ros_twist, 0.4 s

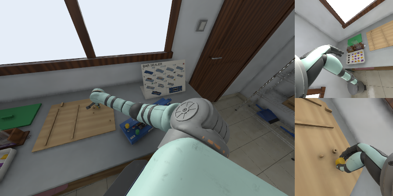R 650 -227 842, 0 0 -100, 98 -18 0, 18, tips 13 24 104, 20 56 106, 6 54 105. L 388 329 1344, 0 0 -100, -100 0 0, 81, tips 13 10 103, 18 -89 104, 3 -90 105. Base. Head -52 44. Camera 73 -63 1449, 40 -57 -72, -79 -62 5

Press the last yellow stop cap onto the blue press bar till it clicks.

right_twist: {linear: {x: -0.134, y: -0.120, z: 0.076}, angular: {x: 0.00, y: 0.00, z: -0.26}}
right_gripper: {position: 0.003}
right_thumb: {thumb_x: -0.001, thumb_y: 0.010, thumb_z: -0.002}
right_index: {index_x: 0.001, index_y: -0.003, index_z: -0.002}
right_middle: {middle_x: -0.002, middle_y: -0.005, middle_z: 0.000}
left_twist: {linear: {x: 0.000, y: 0.000, z: 0.000}, angular: {x: 0.00, y: 0.00, z: 0.00}}
left_gripper: {position: 0.081}
left_thumb: {thumb_x: 0.000, thumb_y: 0.000, thumb_z: 0.000}
left_index: {index_x: 0.000, index_y: 0.000, index_z: 0.000}
left_middle: {middle_x: 0.000, middle_y: 0.000, middle_z: 0.000}
cmd_vel: {linear: {x: 0.000, y: 0.000}, angular: {z: 0.000}}
head: {pan: 0.00, tilt: 0.00}
